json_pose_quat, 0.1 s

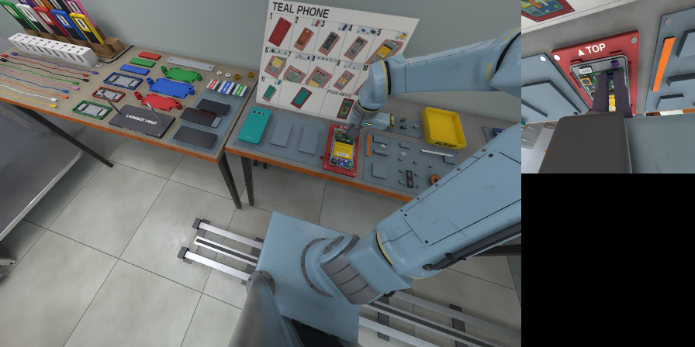R 471 38 851, 1 0 -100, 0 -100 0, 8. Base. Camera 0 204 1310, 44 14 -89, 31 -95 0
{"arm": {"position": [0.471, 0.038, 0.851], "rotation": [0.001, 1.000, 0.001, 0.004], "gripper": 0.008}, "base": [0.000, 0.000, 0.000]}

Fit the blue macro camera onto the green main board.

{"arm": {"position": [0.471, 0.038, 0.850], "rotation": [-0.001, 1.000, 0.001, 0.003], "gripper": 0.018}}
